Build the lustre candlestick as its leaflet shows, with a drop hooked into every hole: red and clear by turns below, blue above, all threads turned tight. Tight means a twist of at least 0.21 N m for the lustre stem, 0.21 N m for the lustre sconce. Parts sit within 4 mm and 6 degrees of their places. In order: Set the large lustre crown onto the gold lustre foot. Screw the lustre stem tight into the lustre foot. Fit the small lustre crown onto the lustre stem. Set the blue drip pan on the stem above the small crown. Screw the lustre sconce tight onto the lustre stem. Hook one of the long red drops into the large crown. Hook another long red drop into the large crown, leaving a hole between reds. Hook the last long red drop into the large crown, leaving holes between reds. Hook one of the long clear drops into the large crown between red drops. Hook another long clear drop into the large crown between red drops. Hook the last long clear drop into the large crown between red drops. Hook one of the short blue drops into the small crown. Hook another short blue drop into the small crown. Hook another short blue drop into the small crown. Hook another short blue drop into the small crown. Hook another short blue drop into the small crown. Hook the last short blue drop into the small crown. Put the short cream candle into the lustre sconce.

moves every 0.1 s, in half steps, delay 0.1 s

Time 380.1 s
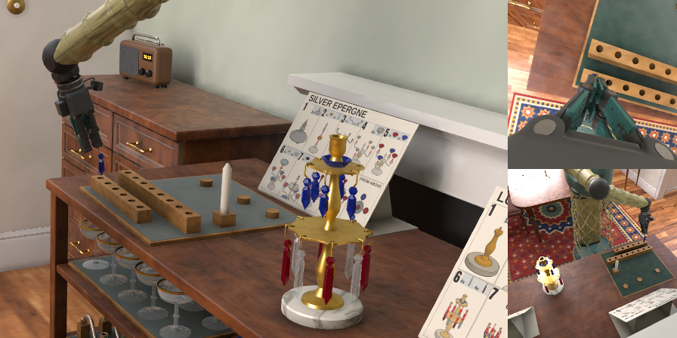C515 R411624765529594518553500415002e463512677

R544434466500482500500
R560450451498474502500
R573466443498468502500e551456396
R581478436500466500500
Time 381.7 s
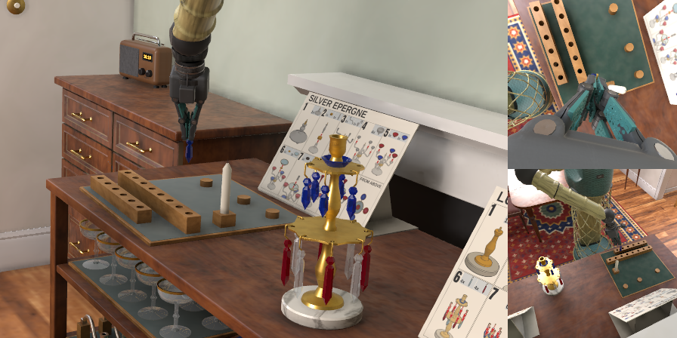C515 R478602710499594535600500501002e482489587

R585490432498462498500e494528412
R583488432498462498500
R583488434500462500500
R583490434500462500500
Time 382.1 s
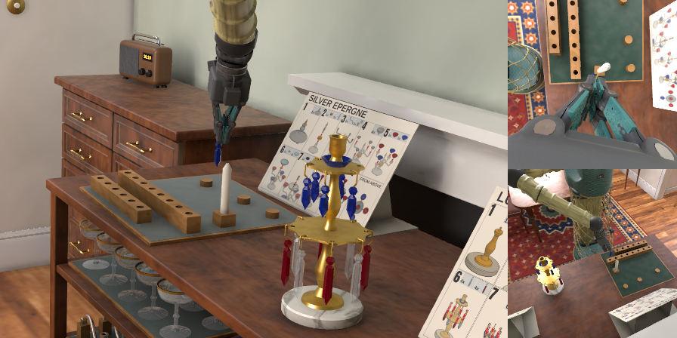C515 R497599695490594533596500529002e481497569

R585490432500462500500
R583488432500464498500
R583488434500464498500
R583490434498462498500
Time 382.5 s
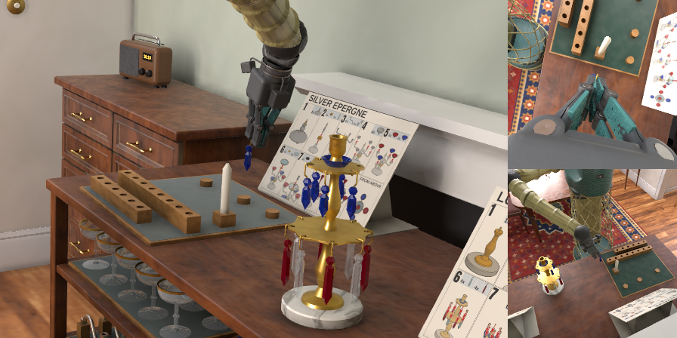C515 R516596680481594529584500554002e479503560

R585488434498462500500
R585488434498464500500
R585490432500462498500
R583490432500462498500
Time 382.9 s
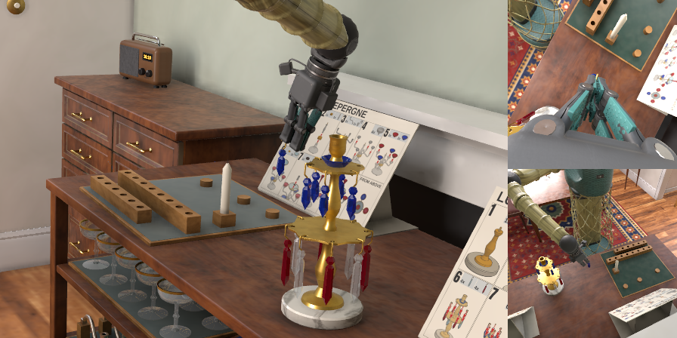C515 R534593664473594523565500576002e479506560

R585488432498464498500
R585488434498464498500
R585488436498462498500
R583488434498462498500
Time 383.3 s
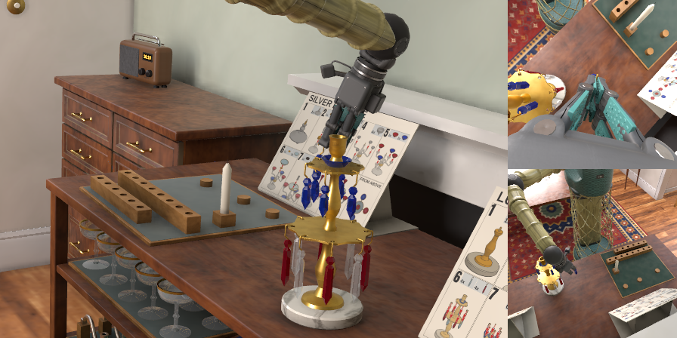C515 R553590649468593515542499591002e481509566

R583488432498462498500
R581488430498462496500
R569488427498462496500
R554490421496462498500
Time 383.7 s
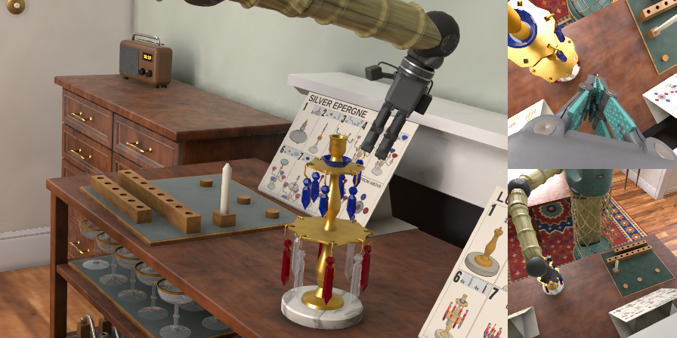C515 R570587633465594507514498599002e484512575

R530492421496462498500
R505496426498466498500
R481498441498476498500
R468502457498486498500
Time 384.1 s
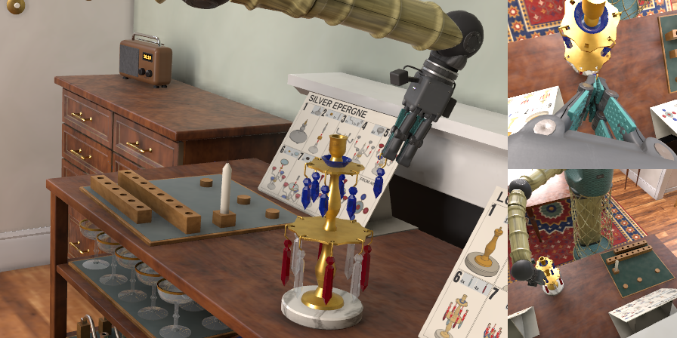C515 R572586616466594497491500600002e483511571

R469504477500492500500
R478504493
R490502500
hold
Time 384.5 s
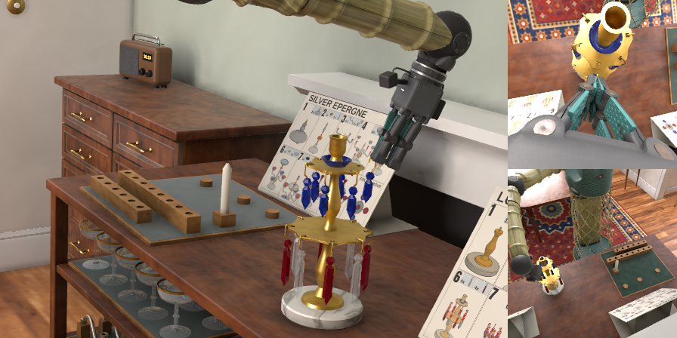C515 R567587613466594496487499599002e481510564

hold
hold
hold
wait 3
R498500502
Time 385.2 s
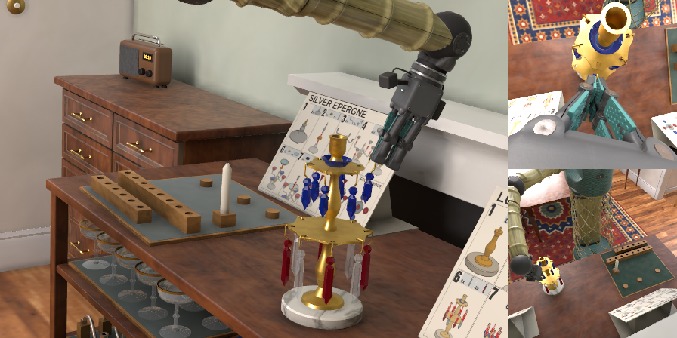C515 R567587613466594496487499599002e481510564

hold
hold
R496500502
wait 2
R492500498
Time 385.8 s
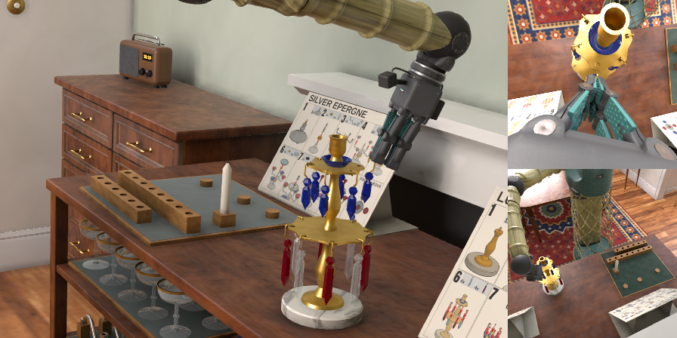C515 R567587613466594496487499599002e481510564

R482500497
R478502495
R480506497500498500500
R488510499
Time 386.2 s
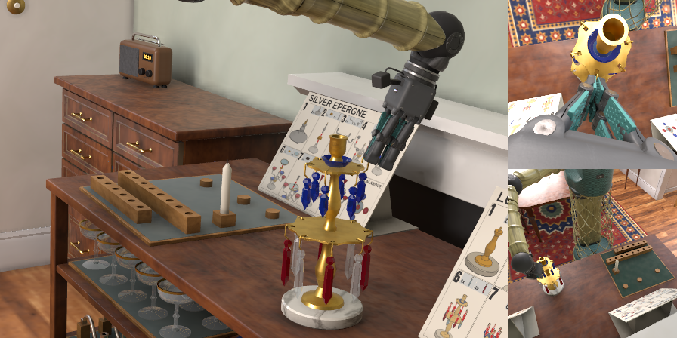C515 R563587612466594496487500599002e479509559

R496512500
R498508502
hold
hold
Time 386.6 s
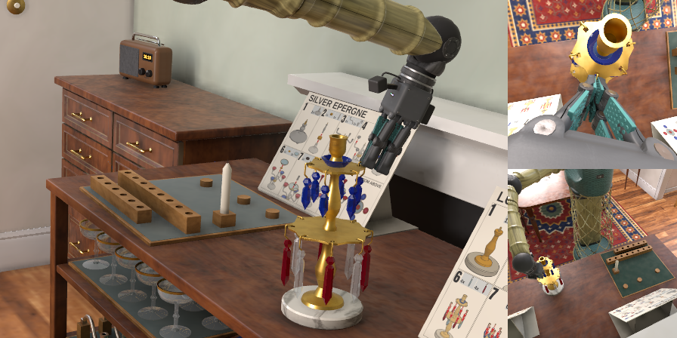C515 R563589612466594496486500599002e479509559

hold
hold
R500500502500500500516
hold
R498500500
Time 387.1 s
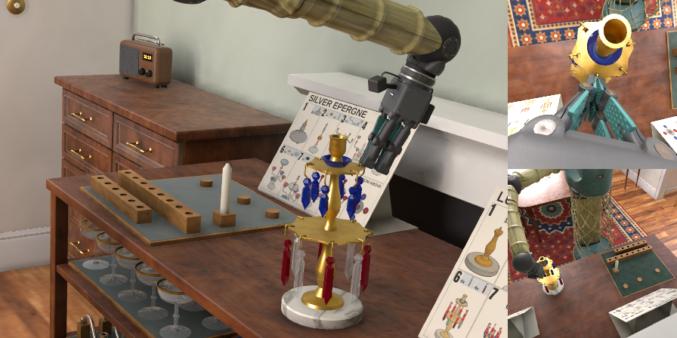C515 R563589612466594496486500599012e479509559

hold
hold
hold
hold
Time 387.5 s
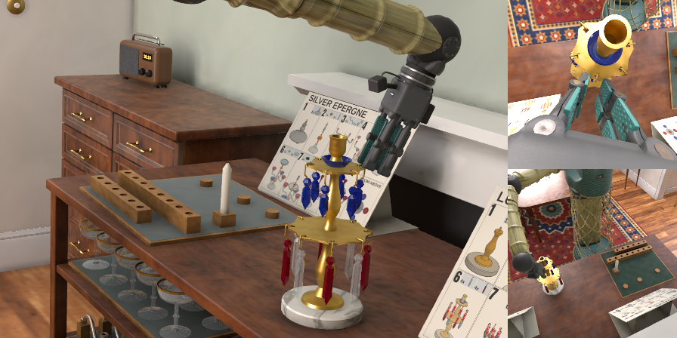C515 R563589612466594496486500599022e479509559

hold
hold
hold
hold
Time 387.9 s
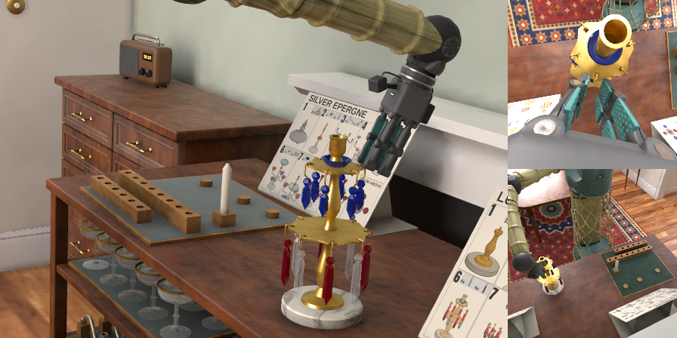C515 R563589612466594496486500599022e479509559

hold
hold
hold
hold
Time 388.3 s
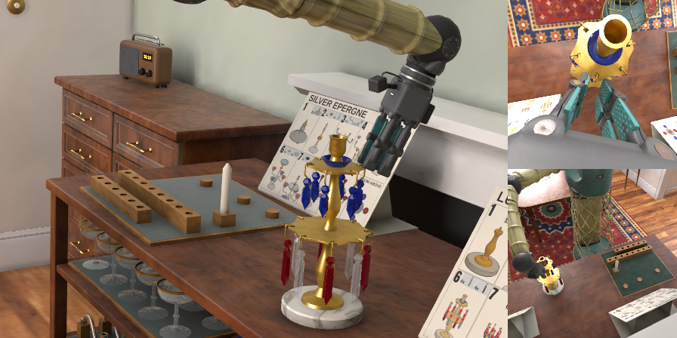C515 R563589612466594496486500599022e479509559

hold
hold
hold
hold
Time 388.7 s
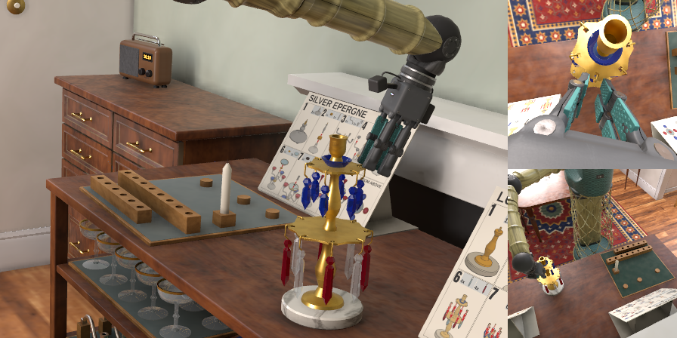C515 R563589612466594496486500599022e479509559

hold
R504494502
R512486505
R517476513
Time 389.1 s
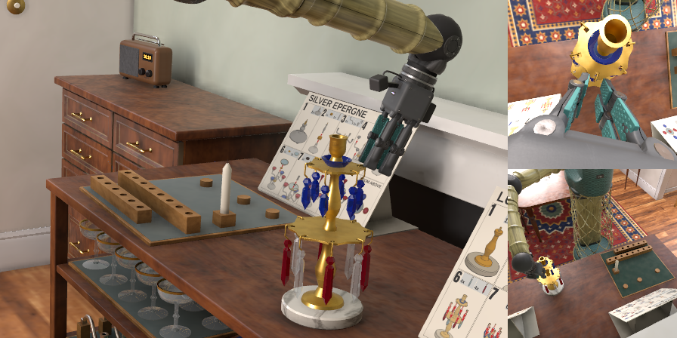C515 R564587613466594496487499599022e480509560

R515472523500500498522
R500474540500498496500
R481484555500498494500
R461498568500498492500
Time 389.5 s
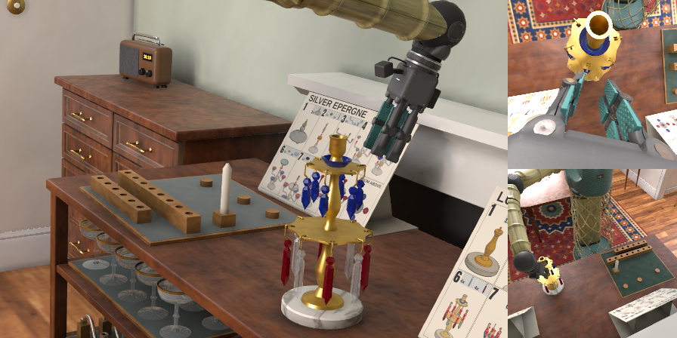C515 R565582621468595496486500599044e481506564

R448510579502498492500
R442518583502496492500
R440522587502496492500
R438522589502498494500
